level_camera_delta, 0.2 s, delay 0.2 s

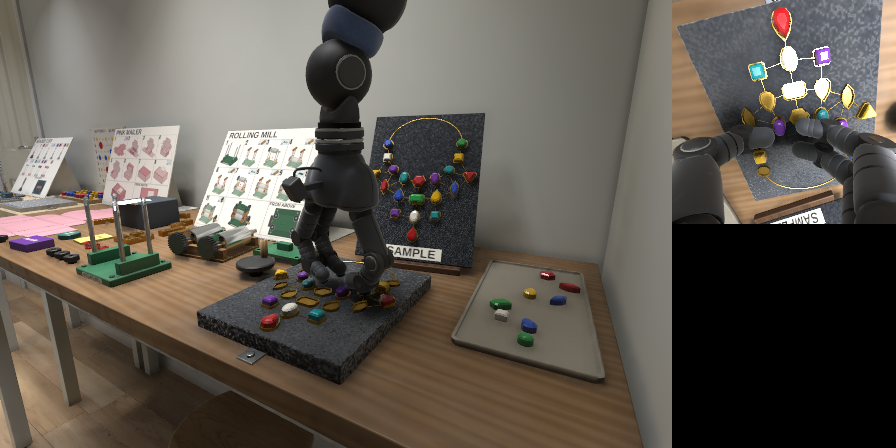R 6 187 455, 1 100 7, -66 -5 75, 22, tips 0 -23 159, 15 23 161, -15 21 160. Base. Camera 228, 0 23 97, 100 1 0

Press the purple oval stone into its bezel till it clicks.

R487505512500500508499t500500500i500498499m500500500
